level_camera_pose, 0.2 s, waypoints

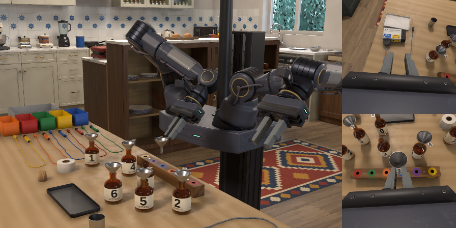R 1 363 1282, -56 72 -42, -60 0 80, 12. L 219 278 933, -57 67 -48, -64 0 77, 26. Camera 499, 0 22 97, 100 -1 0
R500591571444572458440500580012 L555570483443567452436500577026

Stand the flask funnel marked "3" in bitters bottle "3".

R494584561455572447424500565010
